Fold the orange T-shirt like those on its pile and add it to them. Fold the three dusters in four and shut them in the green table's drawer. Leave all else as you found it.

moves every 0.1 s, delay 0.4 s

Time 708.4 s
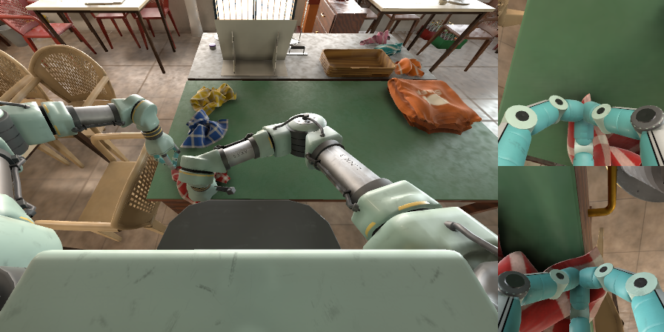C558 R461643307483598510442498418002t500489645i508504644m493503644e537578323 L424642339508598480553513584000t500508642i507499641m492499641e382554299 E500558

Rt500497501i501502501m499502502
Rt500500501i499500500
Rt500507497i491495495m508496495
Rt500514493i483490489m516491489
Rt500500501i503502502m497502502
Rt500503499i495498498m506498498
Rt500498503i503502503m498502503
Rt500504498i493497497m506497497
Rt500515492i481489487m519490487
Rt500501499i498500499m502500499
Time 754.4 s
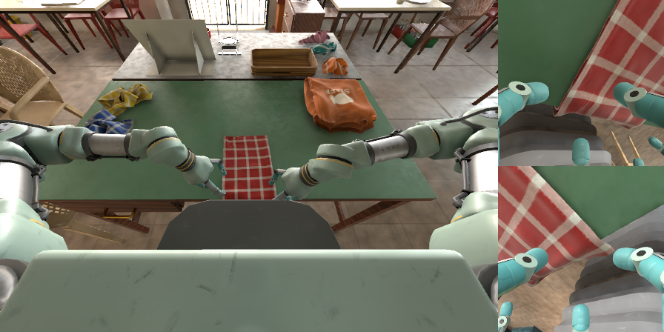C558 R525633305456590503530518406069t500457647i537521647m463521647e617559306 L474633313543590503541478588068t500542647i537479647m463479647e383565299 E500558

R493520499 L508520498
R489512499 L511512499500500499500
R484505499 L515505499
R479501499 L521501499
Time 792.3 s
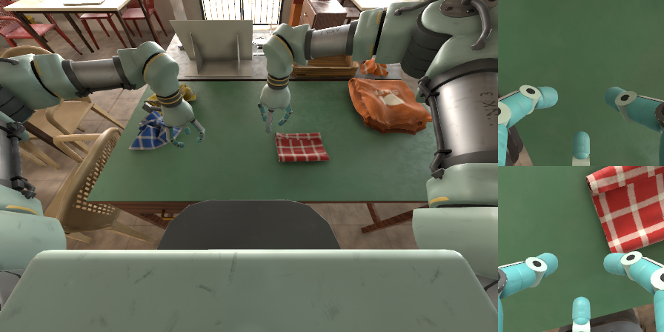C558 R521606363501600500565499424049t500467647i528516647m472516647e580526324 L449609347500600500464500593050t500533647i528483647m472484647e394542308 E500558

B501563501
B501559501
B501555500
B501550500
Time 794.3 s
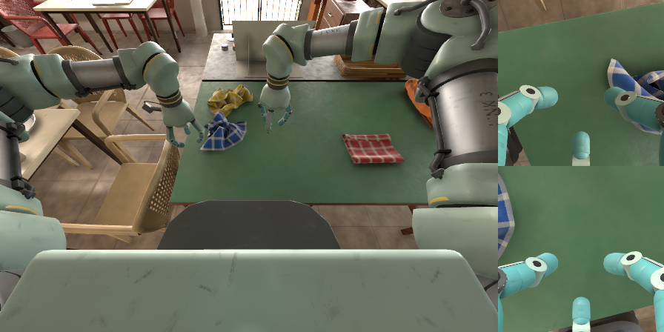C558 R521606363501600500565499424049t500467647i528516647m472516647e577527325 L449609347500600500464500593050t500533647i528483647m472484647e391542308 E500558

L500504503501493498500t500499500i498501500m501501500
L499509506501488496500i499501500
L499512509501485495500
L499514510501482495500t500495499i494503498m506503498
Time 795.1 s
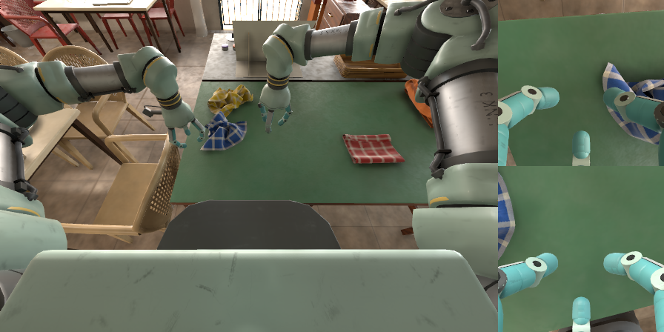C558 R521606363501600500565499424049t500467647i528516647m472516647e577527325 L449613350505600501450501587046t500531647i527485647m473485647e390546307 E500558

L499515511502481494500t500501501i501500501m499500501
L499515511502481494500i501499500m499499500
L499515511502481494500t500501500i501500500m499500500
L499515511502481494500t500499500i501500500m499500500
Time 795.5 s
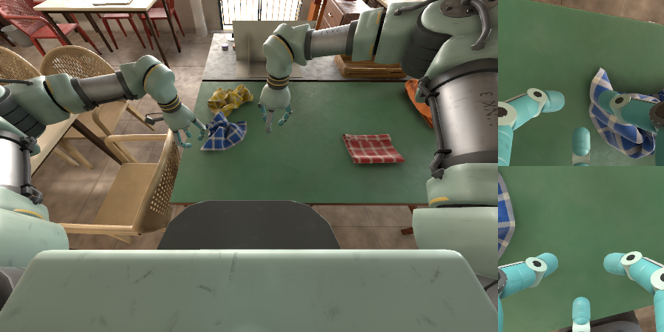C558 R521606363501600500565499424049t500467647i528516647m472516647e577527325 L449617353510599504434503575037t500527646i523487646m477487646e388551306 E500558

L499514511501481494500
L499512509501483495500t500495499i495503499m505502499
L500509507501487496500t500499500i500499500m500499500
L501505504501492498500i500500501m500500501
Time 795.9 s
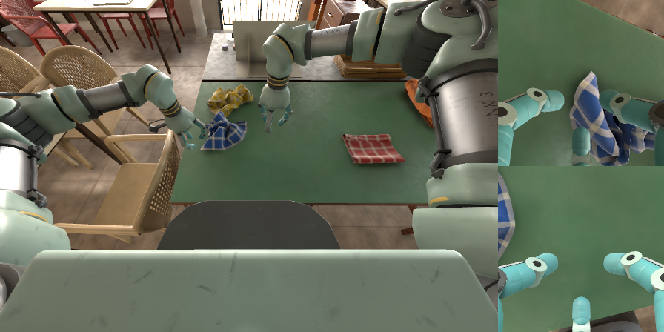C558 R521606363501600500565499424049t500467647i528516647m472516647e577527325 L448623357516598509420507559037t500528647i523487646m477487646e387556305 E500558

L501502502
hold
hold
hold
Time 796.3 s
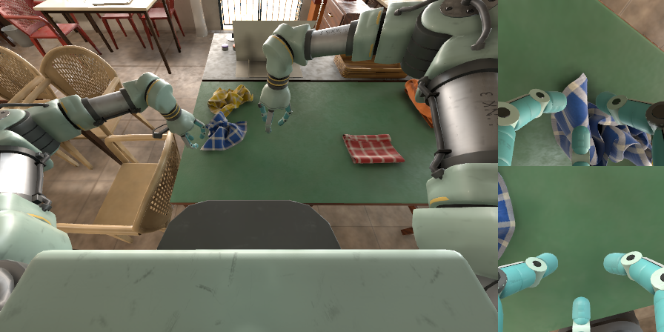C558 R521606363501600500565499424049t500467647i528516647m472516647e577527325 L448627361519597513411512544033t500525646i521488646m479487646e387561303 E500558

L501502498501500498500
L501506498502500497500m501500500
L501512498504500495500
L501516498505500493500
L502519498506500492500
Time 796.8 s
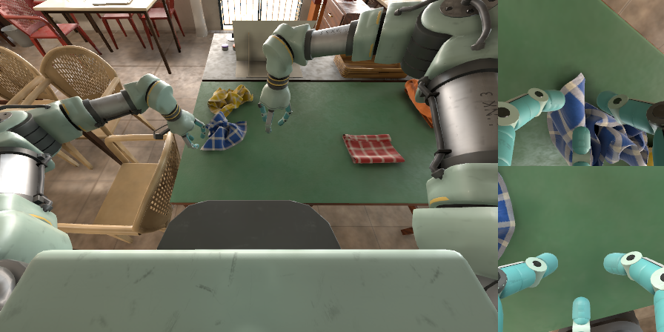C558 R521606363501600500565499424049t500467647i528516647m472516647e577527325 L448628361519597514410512542035t500526647i523487647m477487647e387562303 E500558

L502520499505500493500
L504520500504500495500
L506519502
L507516502
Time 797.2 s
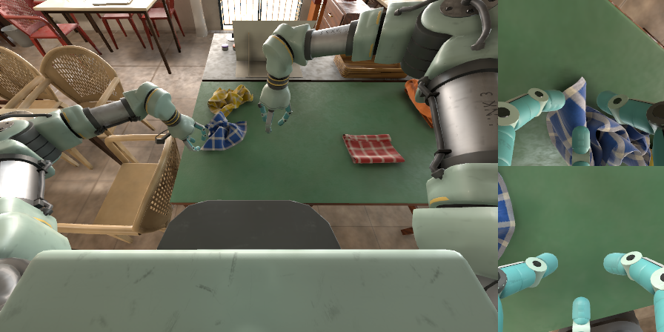C558 R521606363501600500565499424049t500467647i528516647m472516647e577527325 L448632361525595518411515543035t500526647i523487647m478487647e385566301 E500558

L506512502
L504506501
L502502500
hold
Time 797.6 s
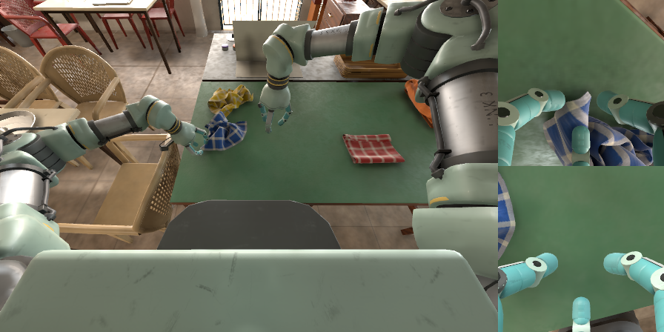C558 R521606363501600500565499424049t500467647i528516647m472516647e577527325 L449639362530593522412518544035t500526647i523487647m478487647e384572298 E500558

hold
hold
hold
Li500500499
L501500499
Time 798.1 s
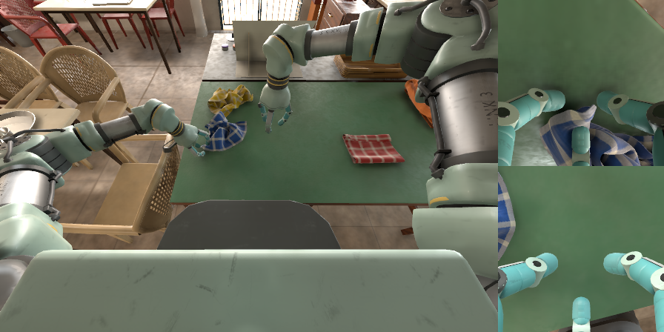C558 R521606363501600500565499424049t500467647i528516647m472516647e577527325 L450641363530593522412519544035t500526647i522487647m478487647e385574298 E500558

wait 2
Lt500498499i497501499m504502498
Lt500489496i487507494m514508493
Lt500480491i476514487m525515485
L501499500t500476488i471517481m529517480
Lt500485493i482511489m518511489
Lt500514507i514491509m485490509
hold
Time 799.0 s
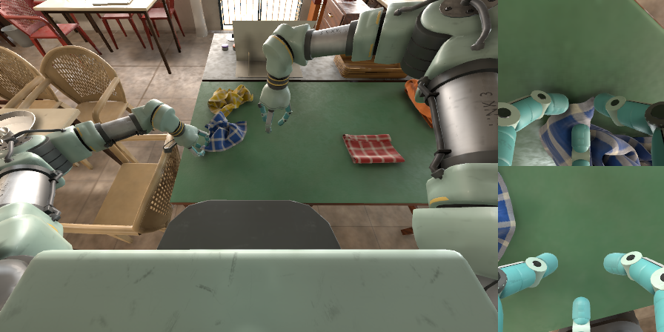C558 R521606363501600500565499424049t500467647i528516647m472516647e577527325 L450642363530593522412518544020t500519644i515491643m486492643e386574298 E500558

Lt500510505i511492507m488491507
hold
L501499499m499499501
Lt500501500
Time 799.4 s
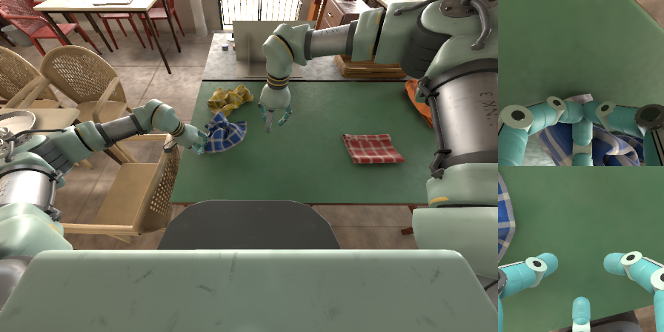C558 R521606363501600500565499424049t500467647i528516647m472516647e577527325 L450642363530593522412518544006t500514643i510496642m491496641e386574298 E500558

Lt500497499i497502499m502501499
Lt500492498i491505496m509505496
Lt500487495i484509492m515509492
L501499499t500493497i491505495m509506495
Lt500493497i491505496m509505496
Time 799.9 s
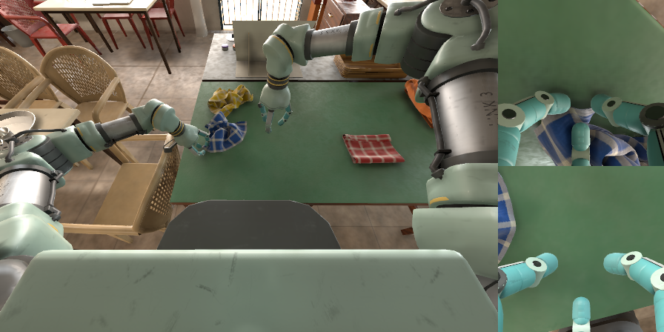C558 R521606363501600500565499424049t500467647i528516647m472516647e577527325 L451642363530593522412518544024t500519646i517490646m482489646e386574299 E500558

Li495503498m505503498
Lt500492497i491505495m509505495
L501499499t500491495i489506493m511506493
Lt500490495i487507492m513507492
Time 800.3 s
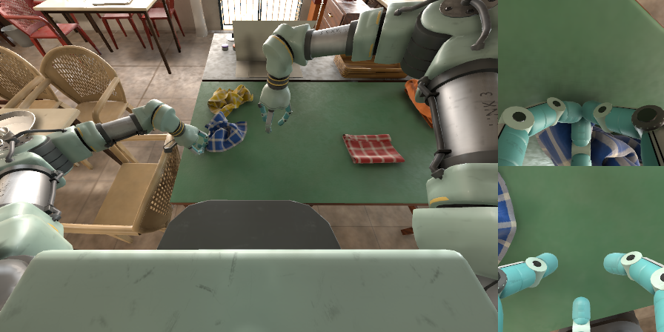C558 R521606363501600500565499424049t500467647i528516647m472516647e577527325 L451642363530593522412518544000t500509643i506497642m493496641e386574298 E500558

Lt500489494i487508491m514508491
Li486508491
Lt500488493i485509489m515509490
Lt500487493i484509489m516509489
Lt500486492i483509488m517510488
Li483510487
Lt500485491i482511486m518511486
Li481511486m519511486
Lt500484490i481511485m520511485
Lt500484490i480512484m521512484
Lt500483489i479512483
R501499498 L501498498t500482489i479513482m522513482
R505499496500502502500 L502490498499500501500t500482488i478513481
R509499494500503505500 L503480498498500503500t500481488i477513481m523513481
R516499490499506509500 L505465498497500505500t500481487i477514480m524514480
R521499487499508512500 L508454497496500506500t500480486i476514479
R523499485499510515500 L510447496495500507500t500480486i475514478m525514478e511463520
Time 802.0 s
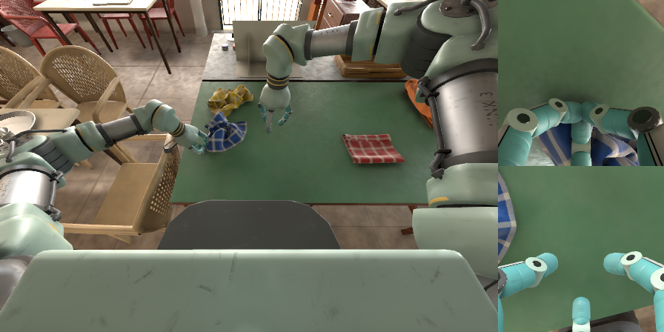C558 R521606363501600500565499424049t500467647i528516647m472516647e577527325 L451642363530593522412518544000t500507643i505497643m494496642e386574299 E500558

R522499485499510515500 L511445495494500508500t500479486m526514478
R519499485498510515500 L512444494494500508500t500479485i474515477m526515477
R516499486498509515500 L512445494495501507500t500478485i474515476m527515476
R513500487497509515500 L513446493496502506500t500478484i473515475m527515475
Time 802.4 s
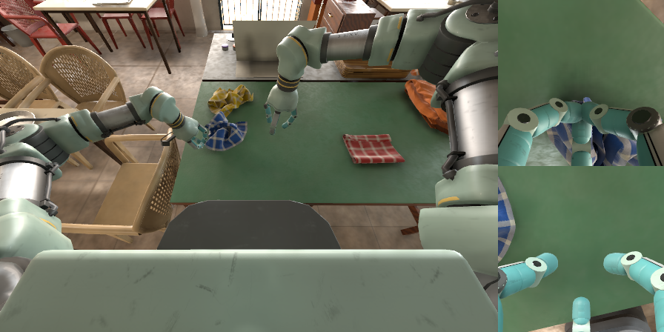C558 R526606360491600499560505420049t500467647i528516647m472516647e586528323 L452632362526595519411516543000t500507643i505497642m494497643e387569301 E500558

R512501487497509515500 L514446491497503505500i473516474m528516474
R511501488496509515500 L516447489497503505500t500477484
R511502487496509515500 L518447487498503504500
R509502488496509515500 L519448486498503504500
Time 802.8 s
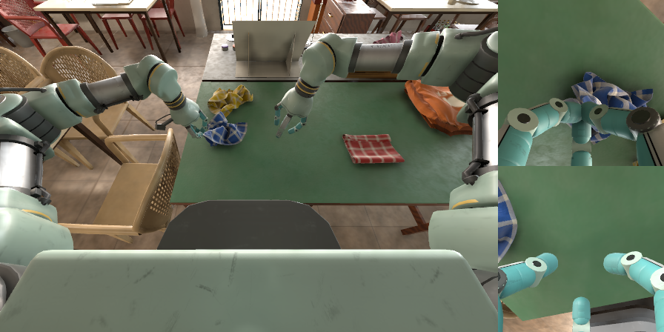C558 R531607356474597499549513414049t500467647i528516647m472517647e601533317 L455614361518598513410511542000t500506643i505497642m494497643e390556307 E500558

R508503488496509515500 L520449485498503504500
R507503488496508514500 L520449484498503504500t500477483
R506503488496508514500 L519449484497503504500
R504504488495508515500 L518448484497503504500i473516475m527515475
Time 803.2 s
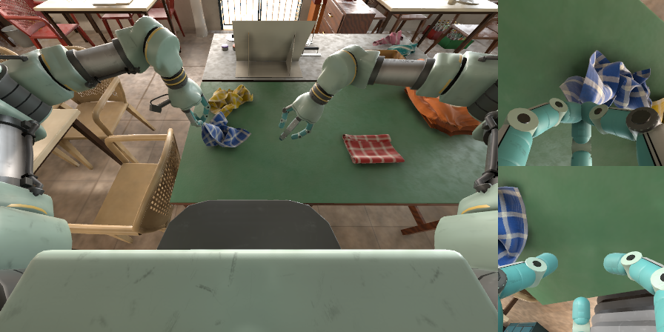C558 R534607352458591499538516409049t500467647i528516647m472517647e612540310 L460597357513599509411507545000t500506643i505497642m494497643e394544311 E500558

R502504487495508515500 L518448484497504504500t500503503i504498504m496497504
R501505487495507515500 L517449483498504503500t500502503i503498504m498498504
R500505487495506515500 L516449483498504503500t500500503i502499504m499498504
R499505488494505516500 L515449482498504503500t500497501i499501502m502500502
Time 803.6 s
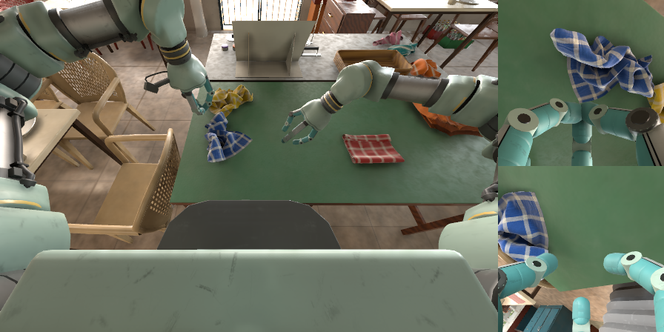C558 R536609349444583499526517405049t500467647i528516647m472517647e620547304 L466581353509599507412505548000t500506643i505497642m495498642e400533313 E500558

R497505487494505516500 L515449482498504503500t500495500i497502501m504502501
R497504490495504513500 L512458484498503503500t500495497i495503497m505503497
L508473490t500494497i494503497m506504497
Lt500494497i494504496m506504496
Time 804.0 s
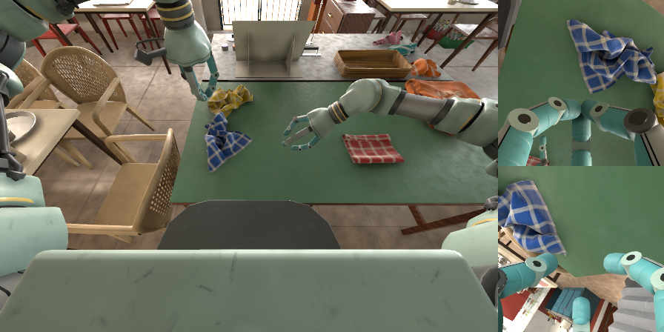C558 R536610345431572499516514402049t500467647i528516647m472517647e626554297 L472565348505600504414502552001t500508647i508495646m492496647e406521314 E500558

hold
Li494504497
hold
L497506495501503500500
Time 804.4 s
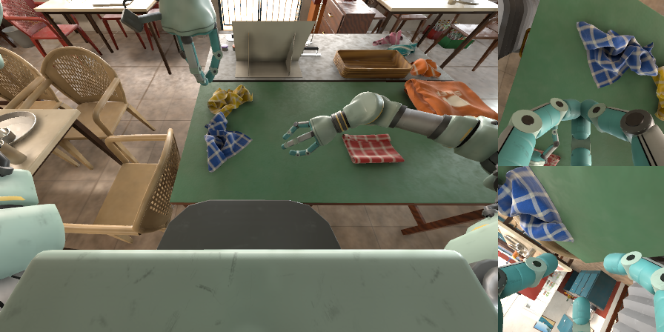C558 R535612343422562499510511401049t500467647i528516647m472517647e628560293 L476552344502600502416501554000t500507647i506496647m493496647e412510313 E500558

L495515491502506501500
L490530486503511502500t500496498i496503498m504503498
L486541482505515503500t500499499i498501499m502501499
L484549481505518504500t500507499i506497499m495497499
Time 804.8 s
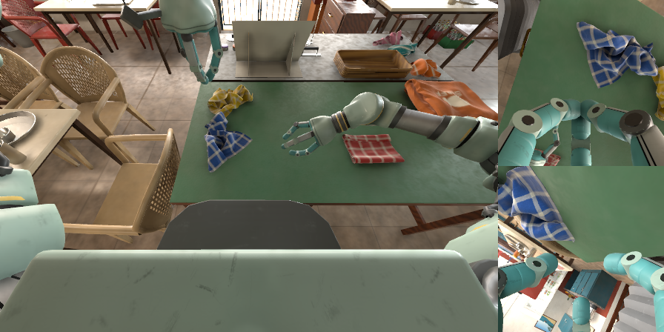C558 R535612343422562499510511401049t500467647i528516647m472517647e629560293 L476552344502600501416501554000t500507647i506496647m493496647e413509312 E500558

L484552481506520504500t500501499i501500499m499500499
L485552483506520504500t500508500i507496500m493496500
L486552485506520504500t500503500i503499500m497499500
L487550487505520504500t500510500i508495500m492495500
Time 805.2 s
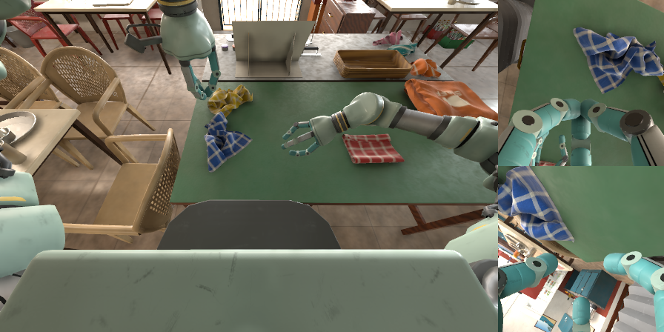C558 R535612343422562498510511401049t500467647i528516647m472517647e628560293 L473562340500600505424496564000t500508647i507496647m493496647e409514312 E500558

L487550489505520504500t500502500i502499500m498499500
L489549491506520504500t500508500i507496500m493495500
L490549492506520504500t500502500i503498500m497498500
L491548494506521504500t500508500i507496500m493496500
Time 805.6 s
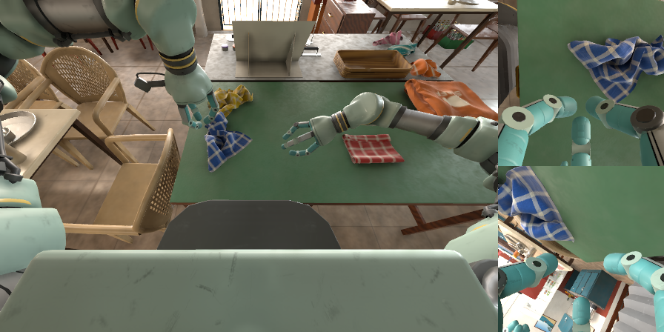C558 R535612343422562498510511401049t500467647i528516647m472517647e629560293 L468579335497599512440488579011t500514647i512493646m488493646e402523312 E500558

L492547495506521504500t500502500i502499500m498499500
L493546496506519504500t500507500i506496500m494497500
L495545497505518504500t500502500i502499500m498499500
L496545500504513503500t500505500i505497500m495497500
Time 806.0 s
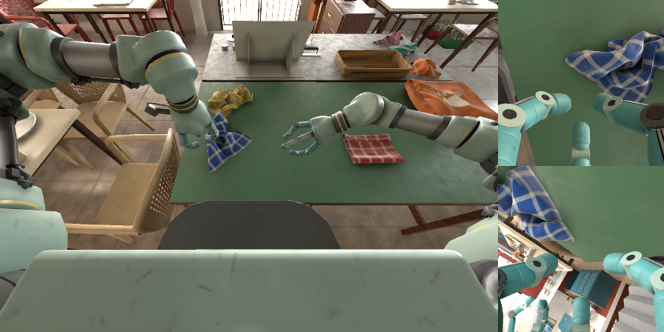C558 R535612343422562498510511401049t500467647i528516647m472517647e629560293 L465596333496598519460481590024t500521647i517490646m483490646e398531312 E500558

L497544503t500502500i502499500m497499500
L497543507t500503500i503498500m497498500
L498541510t500502500i502499500m498499500
L498536511i502499500
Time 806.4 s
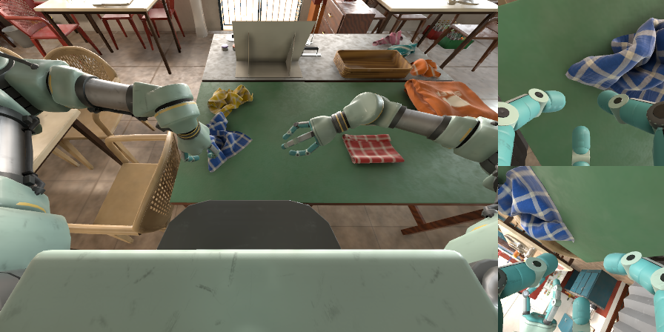C558 R535612343422562498510511401049t500467647i528516647m472517647e629560293 L463611332496596526482474595035t500526647i522487646m478487646e397540312 E500558

L499528510
L499518507
hold
hold
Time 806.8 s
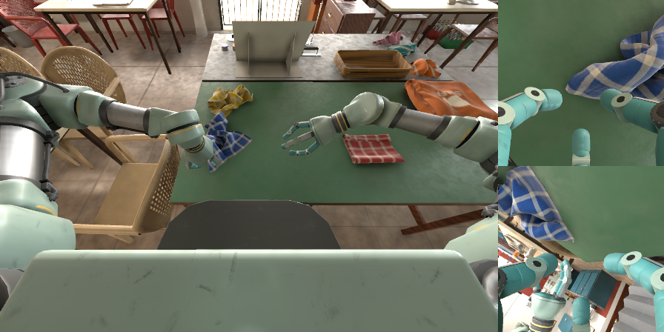C558 R535612343422562498510511401049t500467647i528516647m472517647e629560293 L462626335496596527486472595042t500529647i525486646m475486646e397549313 E500558

hold
hold
L499499499
hold
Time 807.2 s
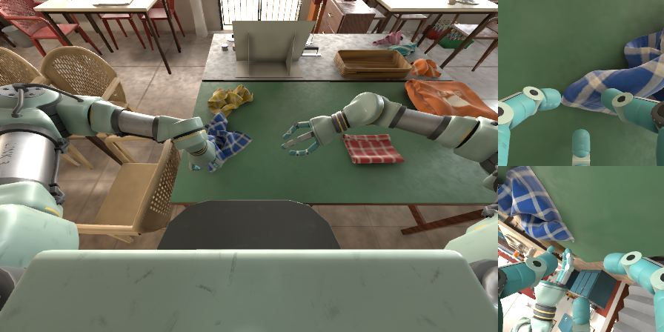C558 R535612343422562498510511401049t500467647i528516647m472517647e629560293 L462632337496596527486472595043t500530647i526485646m475485646e398555313 E500558

L498499499
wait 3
L499502500
L499506501
L499511502e502505501
